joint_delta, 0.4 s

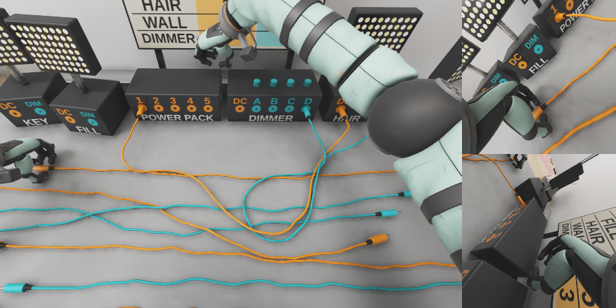R joints 105 23 -52 46 99 -74 -19, 732 35 914, 33 -10 -94, 27 96 0, 8, tips 14 25 90, 15 54 92, 6 37 63. L joints 33 105 -29 121 77 -50 68, 513 396 799, 0 -1 -100, -100 -5 0, 10, tips 15 -23 91, 14 -56 92, 6 -36 62. Torso joints 113. Base. Head 0 34. Camera 244 2 1203, 61 0 -79, 0 -100 0

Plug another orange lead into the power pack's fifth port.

R500499500498500500499499t500500500i500500500m500500500 L498499499499496502500494t500496500i500505500m500500500 B500500500 E499499
